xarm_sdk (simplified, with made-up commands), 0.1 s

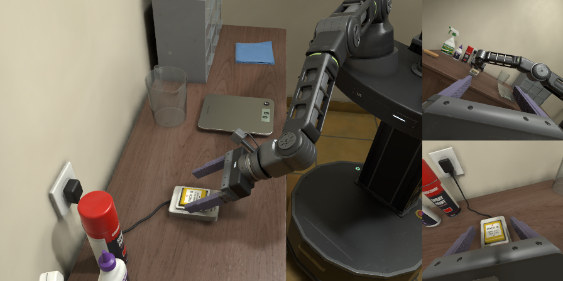R 780 -73 60, 57 -56 -60, -70 -71 0, 93. L 362 231 209, 66 -75 -7, -70 -65 30, 110. Camera 1107 420 770, -44 -58 -68, -80 60 0
right.set_servo_cartesian([780.5, -73.2, 60.1, 179.8, -53.0, -44.5])
right.set_gripper_position(721)
left.set_servo_cartesian([362.0, 230.9, 209.5, 103.1, -72.0, 28.9])
left.set_gripper_position(850)

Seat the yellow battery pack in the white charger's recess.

right.set_servo_cartesian([767.3, -60.6, 89.5, 179.8, -52.9, -44.5])
right.set_gripper_position(849)
left.set_servo_cartesian([361.8, 230.9, 209.5, 103.2, -72.1, 28.9])
